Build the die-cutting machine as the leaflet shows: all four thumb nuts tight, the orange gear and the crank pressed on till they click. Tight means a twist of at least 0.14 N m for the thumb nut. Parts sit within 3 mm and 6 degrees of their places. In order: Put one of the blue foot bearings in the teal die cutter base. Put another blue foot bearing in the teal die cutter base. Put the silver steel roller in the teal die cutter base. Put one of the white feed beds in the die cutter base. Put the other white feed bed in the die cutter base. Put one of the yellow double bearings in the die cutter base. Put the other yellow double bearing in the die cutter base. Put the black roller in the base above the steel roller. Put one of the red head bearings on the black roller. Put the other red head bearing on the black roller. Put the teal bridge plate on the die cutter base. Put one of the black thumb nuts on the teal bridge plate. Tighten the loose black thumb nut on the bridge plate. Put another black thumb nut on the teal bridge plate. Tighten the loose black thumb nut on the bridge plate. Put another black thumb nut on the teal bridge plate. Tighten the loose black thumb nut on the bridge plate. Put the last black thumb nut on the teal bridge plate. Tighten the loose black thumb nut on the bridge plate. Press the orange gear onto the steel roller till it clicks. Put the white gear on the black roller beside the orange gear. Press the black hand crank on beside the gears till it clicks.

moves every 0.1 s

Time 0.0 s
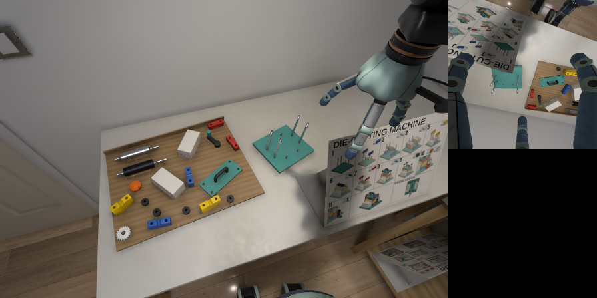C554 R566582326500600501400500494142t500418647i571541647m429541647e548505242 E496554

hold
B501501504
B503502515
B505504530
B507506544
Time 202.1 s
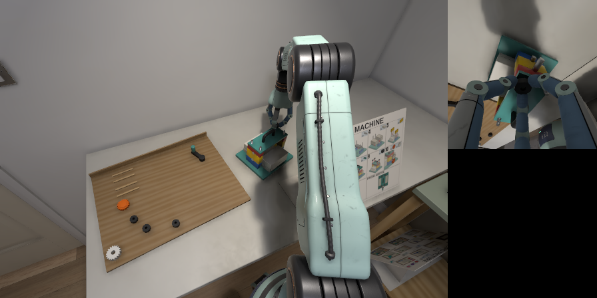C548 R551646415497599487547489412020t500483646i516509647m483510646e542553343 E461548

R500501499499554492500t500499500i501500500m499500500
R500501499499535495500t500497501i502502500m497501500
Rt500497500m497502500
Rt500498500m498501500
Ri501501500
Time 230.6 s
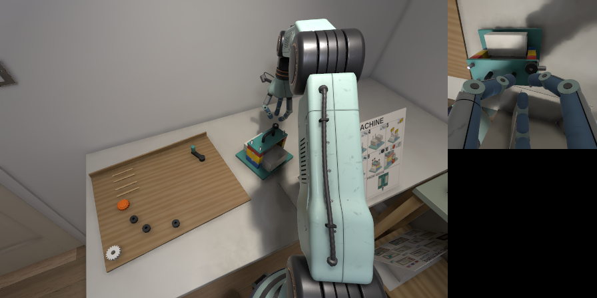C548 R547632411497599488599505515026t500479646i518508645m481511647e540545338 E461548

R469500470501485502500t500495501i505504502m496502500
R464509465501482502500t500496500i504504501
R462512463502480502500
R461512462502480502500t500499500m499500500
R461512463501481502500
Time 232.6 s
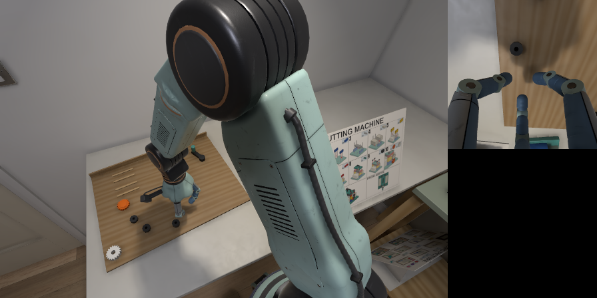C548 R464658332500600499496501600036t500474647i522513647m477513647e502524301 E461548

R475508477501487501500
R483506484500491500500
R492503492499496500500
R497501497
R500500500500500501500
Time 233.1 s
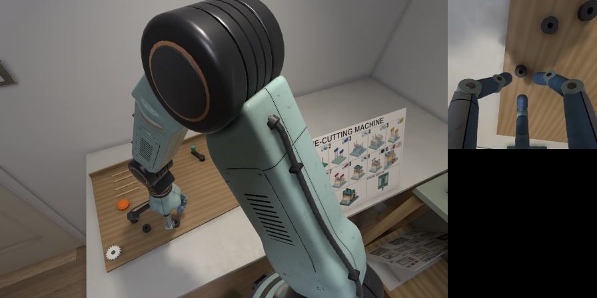C548 R458661326500600500485500599036t500474647i522513647m477513647e496526299 E461548

hold
hold
R501508499
R502517499
R502524499
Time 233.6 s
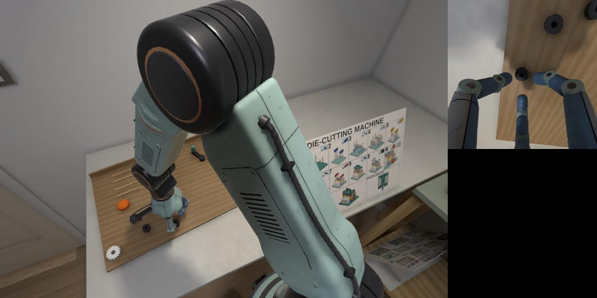C548 R458666326500600500485500599036t500474647i522513647m477513647e495527300 E461548

R501526500
R501522500
R500516500
R500508500
hold
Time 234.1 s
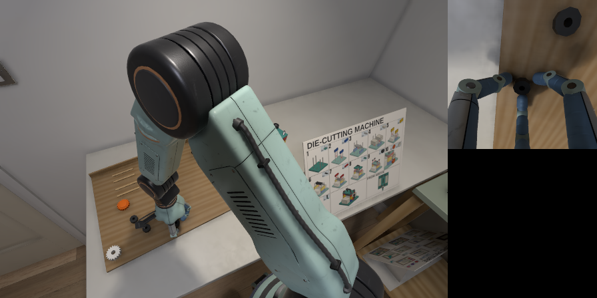C548 R459674326500600500485500599036t500474647i522513647m477513647e489533305 E461548

hold
Rt500505500i495497500m505497500
hold
Rt500505500
Rt500505500i495497500m505497500
Rt500505500i495497500m505497500
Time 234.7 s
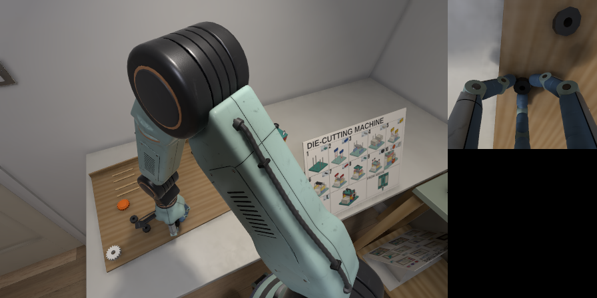C548 R459674326500600500485500599023t500481647i517510647m483510647e489533304 E461548

Rt500505500i495497500m505497500
Rt500503499i496498498m504498498
Rt500506496i492496495m508496495
R500501500t500509495i488493493m512493493
Ri489493494
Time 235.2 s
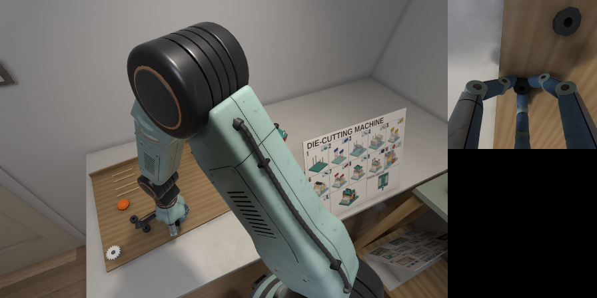C548 R459674326500600500485500599020t500482646i515509646m484509646e489533304 E461548

Rm510494494
hold
Rm510494495
hold
hold
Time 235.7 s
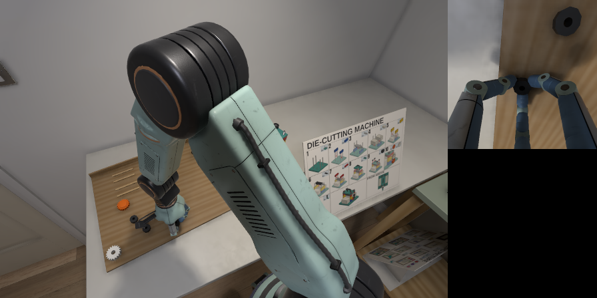C548 R459674326500600500485500599020t500482646i515509646m485509646e489533305 E461548

R501492500500499500500
R503483502500497500500
R510478508500491500500
R517478514500484500500
R524482520500478500500
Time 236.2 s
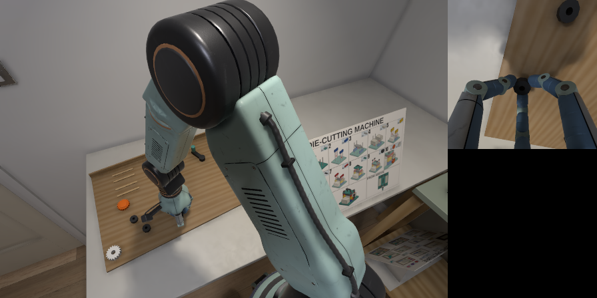C548 R464665330499600500468500595020t500482646i515509646m485509646e496528302 E461548

R529486524500473500500
R531488526500471499500
R531488526500470499500
R531488525500470500500
R532488526500470500500
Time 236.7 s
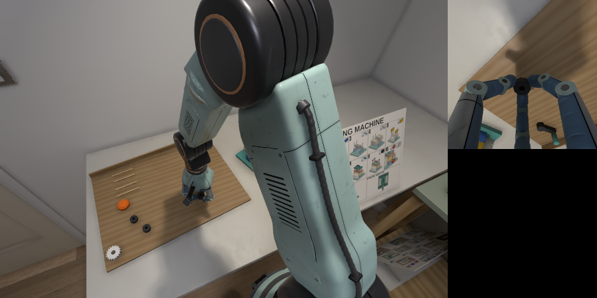C548 R481658344499600500423499564020t500482646i515509646m485509646e507523304 E461548

R532489526501471499500
R531488526501471499500
R530488526500470499500
R531488525500471499500i490493494m509493495
R531488525501471500500
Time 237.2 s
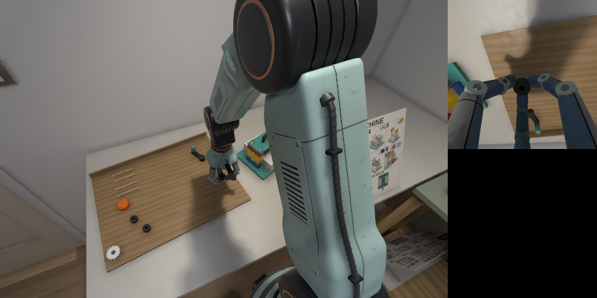C548 R499651358499600500401499515020t500482646i515509646m484509646e516521306 E461548

R531488525501470500500
R531488526500470499500
R531489526500471499500i491493495
R531489526501471499500
R531488525501471499500
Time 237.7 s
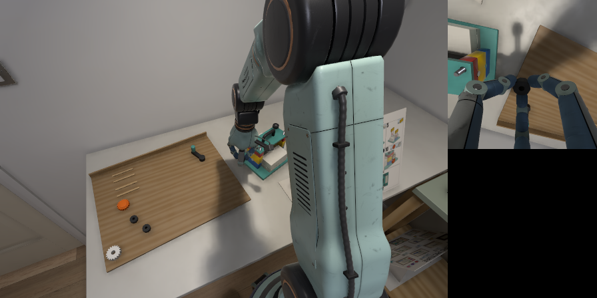C548 R516645371499600501408500461020t500482646i515509646m484508646e524521309 E461548

R532488525500470499500
R531489526500471500500
R528490524500473500500
R524491520501477499500
R517496514501484499500
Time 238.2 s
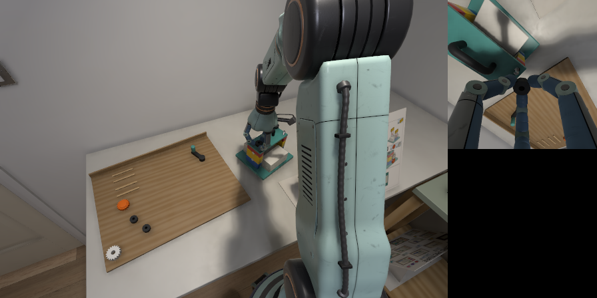C548 R531639384499600501437500422020t500482646i515509646m484508646e530523314 E461548

R510501508500491500500
R503503503500496500500i492492496
R501501501
hold
hold
hold
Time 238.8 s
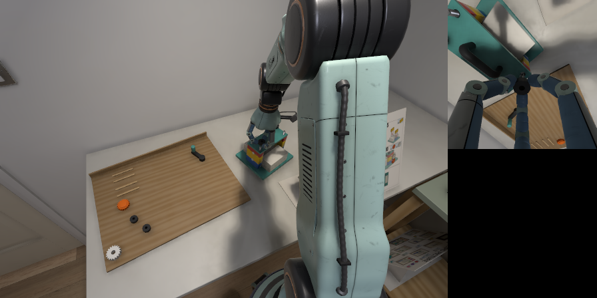C548 R533640385499600501442500419020t500482646i516508646m484509646e531524316 E461548

R499502500501500499500
R499503499
R499504499501500499500
R500504499501500499500
R500505499501500499500
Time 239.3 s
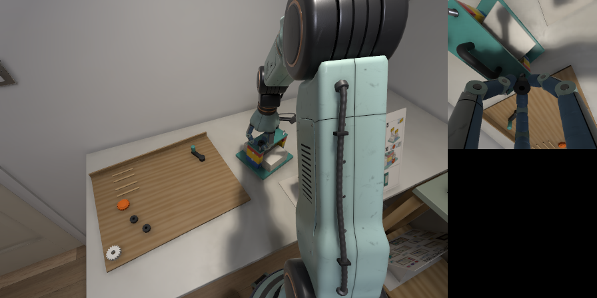C548 R532642385501600502442503419020t500482646i516508646m484509646e530524316 E461548

R500505499
R500505500
R500505501
R500505500i490493495m508494496
R500505500
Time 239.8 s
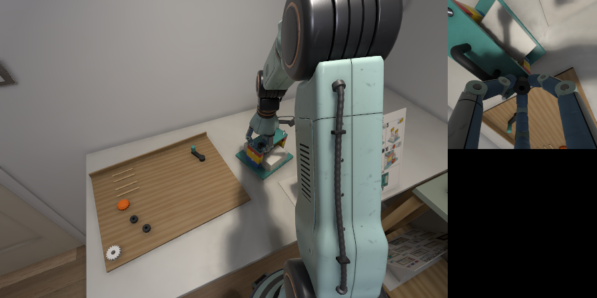C548 R532644385502600503442503419020t500482646i516508646m484509646e530525317 E461548

R500505500
R500505500
hold
R500500500
hold
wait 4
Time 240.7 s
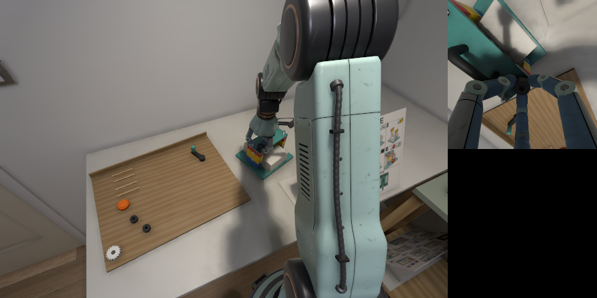C548 R532646385502600503442503419020t500481647i515508646m484508646e530526318 E461548

R500500500501524501500
R500501500503547502500
R500501499505555503500
R500500499506556503500
R500501499506556504500
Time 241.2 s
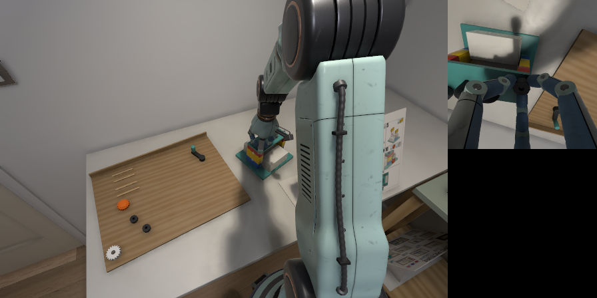C548 R532646385501600508402503481020t500482647i515508646m484509646e530525316 E461548

R500501499506556505500
R500501499505555505500
R500501499503556506500t500510495i492493495m509492495
R500500500502556507500
R500501500502555508500
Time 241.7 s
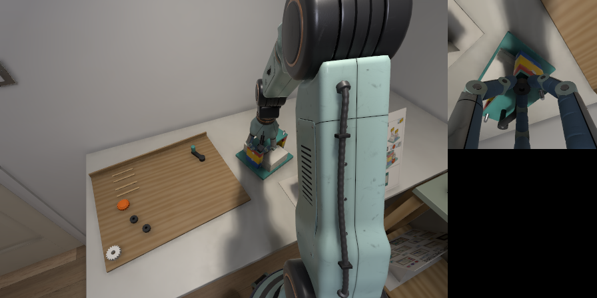C548 R532646385503599513436492576020t500482646i515509646m483509647e529523314 E461548

R500501499502555508500
R500500499501555508500
R500500500501555508500
R500500500501556507500
R499500499502556507500
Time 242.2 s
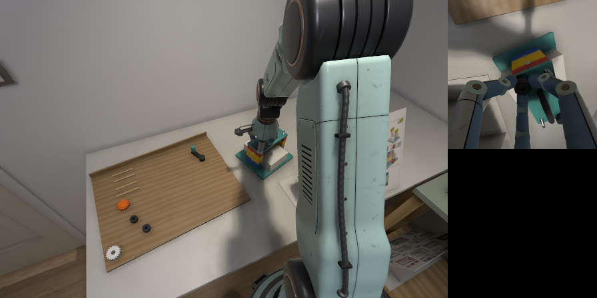C548 R533646385502599513534487593020t500483645i516509646m484510647e530524314 E461548

R499501499502556508500
R500501500502555508500
R500500500501555507500t500507497i489492494
R499500500501556507500
R499500500502556508500
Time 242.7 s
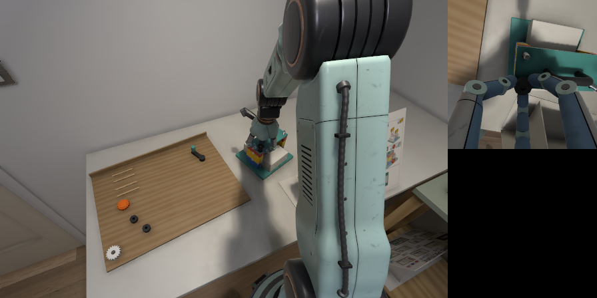C548 R533646385502599513599495517020t500483645i517509647m485510646e530524314 E461548

R499500500502555508500
R499500500502556507500
R499500500502555507500
R499500500502556507500t500507498i491496496m505494498
R500500500502555507500t500502499i497499498m501498499
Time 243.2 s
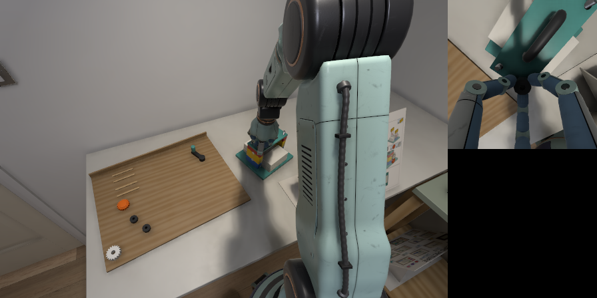C548 R532646384502599514564509424020t500482646i517508647m486509645e530523314 E461548

R500500500502552507500t500499499i501501500m499501500
R500501500501532505500t500498499i502502500m498501500
R500500501500512502500m498501500
R500500501
R500500500
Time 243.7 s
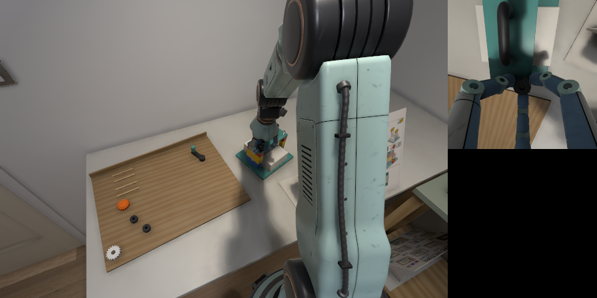C548 R532646385502599514519513403025t500479646i519510647m483511646e530523314 E461548

R500500500500496499500t500501500
R500496499500477497500i501500500
R500493499499456494500
R500494499499447493500
R500497499499445493500
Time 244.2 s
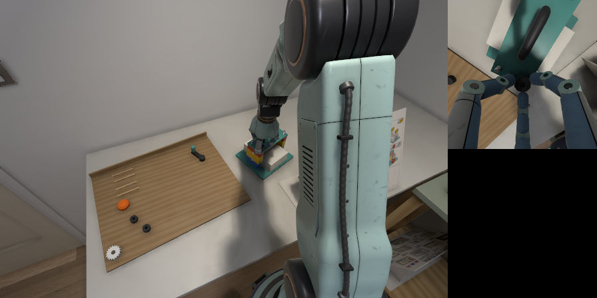C548 R532644384502599514567509427026t500480646i520510647m483511646e530522313 E461548

R500499499498445493500
R500499500498445492500t500499501i500501500m499500501
R500500500499445492500t500498501m498500501
R500500500499444493500i499501500
R500500500498445493500
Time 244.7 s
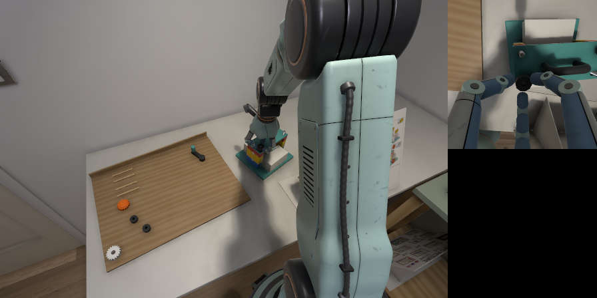C548 R532644384502599514598495521027t500478647i520511647m482511646e530522313 E461548

R500500500498445493500
R500500500499445493500
R500500500499444493500
R500500500499445492500
R500500500498445492500
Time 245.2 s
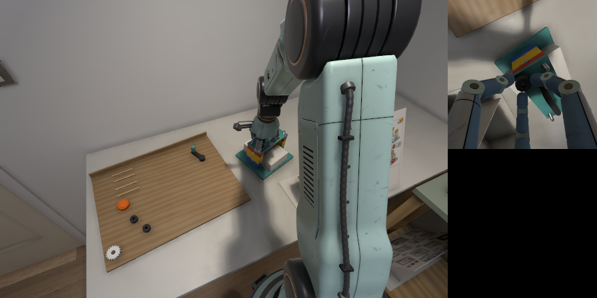C548 R532644384502599514531486594028t500478647i519511647m482511646e530522313 E461548

R500500500498445493500
R500500500499445493500
R500500500499444492500
R500500500498445492500
R500500500498446493500
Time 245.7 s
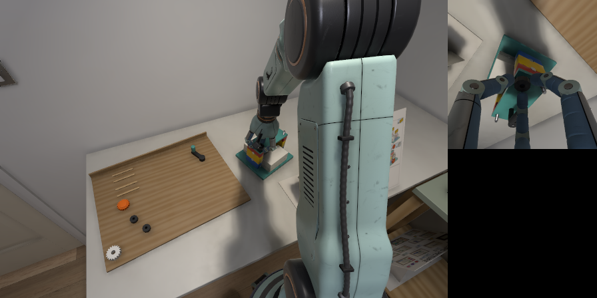C548 R532644384503599513433492574028t500478647i519511647m482511646e530522313 E461548

R500500501499444493500
R500500500499444493500
R500500500499445492500
R500500500499445492500
R500501500498445492500
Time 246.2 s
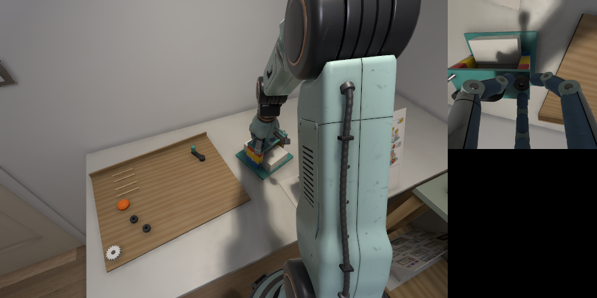C548 R532644384503599514402505479028t500478647i519511647m482511646e530522313 E461548

R500502500498445492500
R500504500499445493500t500505500i496498500m504498500
R500505501499444493500
R500505501499448493500t500501500i495498500m504498500
R500504500499468496500t500499499i495497500m499500500
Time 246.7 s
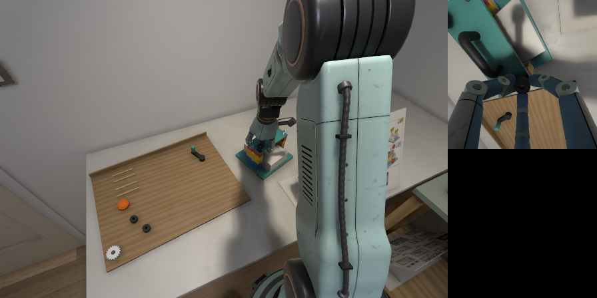C548 R532646385502599514468514406022t500480647i516510647m484509647e529523314 E461548

R500501500500489499500t500505498i497497498m503498498
Rt500509497i494494496m507496497
Rt500512496i491492494m511494495
Rt500508497i494493496m507496497
Rm506495497
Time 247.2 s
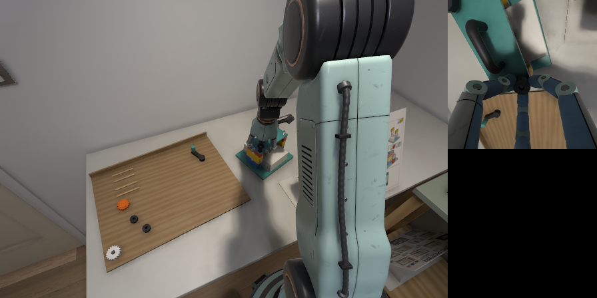C548 R532646385502599514478514404020t500481647i515510647m486509646e530523314 E461548

R500500500500513501500m505495497
R500500500501535504500i493493496
R500500500501550507500
R500500500501554507500
R500500500501555507500t500509496i491494495m506493496
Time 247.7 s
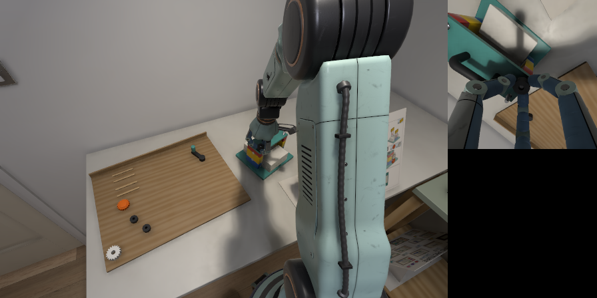C548 R532646385503599514423511437020t500481647i516509646m486510646e529523314 E461548

R500500500502555507500t500510496i490493495m508492496
R501500500502555508500m508492495
R500500499501555508500
R500501499501556508500m509491494
R500501499501555507500i491492495
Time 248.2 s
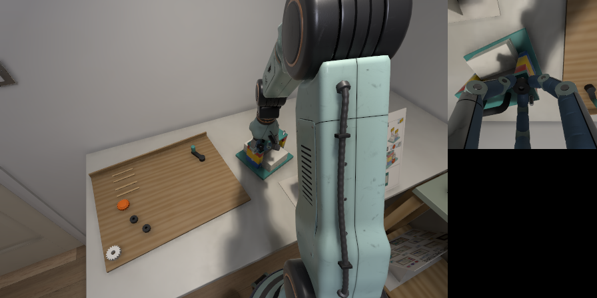C548 R532646385503599513406498535020t500482647i515509646m485510647e529523314 E461548

R500500499501555507500
R500500499502555508500
R500500499502555508500
R500500499501555508500
R500500499501556508500
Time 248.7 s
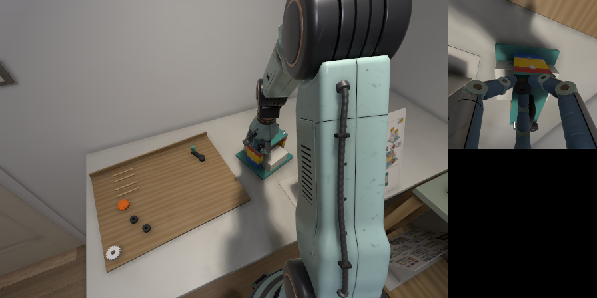C548 R532646385502599513483487598020t500482646i515510647m485510647e530524314 E461548

R499500499502555507500
R499500499502555507500
R499500499502555508500
R499500499502555508500i489492493m509489494
R499500499502554507500
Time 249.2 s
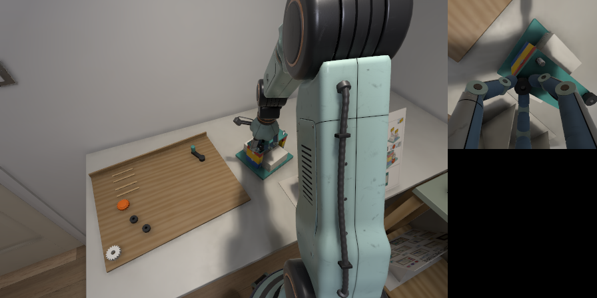C548 R532646385502599514577490563020t500483646i516510647m486511646e530523314 E461548

R499500500501555507500
R499500500501555508500
R499500500502556508500t500508497m507488494
R499500500502555507500
R499500500502555507500
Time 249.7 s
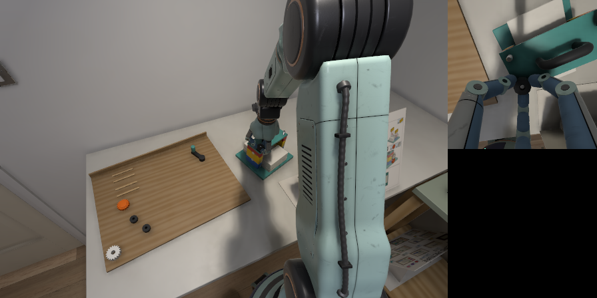C548 R533646385502599513594503466020t500482647i516509647m487509645e530524314 E461548

R499500500502555507500m506490496
R499500500502555507500t500505498i494496497m503495498
R498500500502555507500t500501500i500501500m500501500
R499500500501543506500t500498499i502502500m498502500
R499500500500521503500t500497499i503502500m497501500
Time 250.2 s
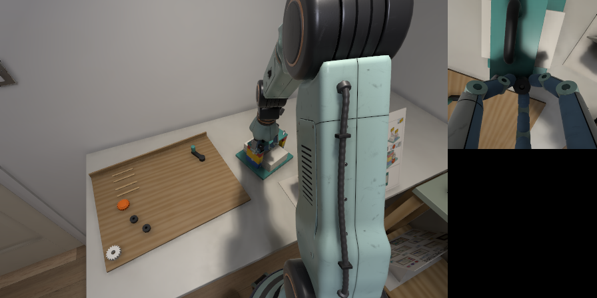C548 R532646384502599514524513404023t500480647i517510647m486511645e530523314 E461548

hold
Rt500499500
Rm499500501
R500499500500488498500m498500501
R500496500500466495500
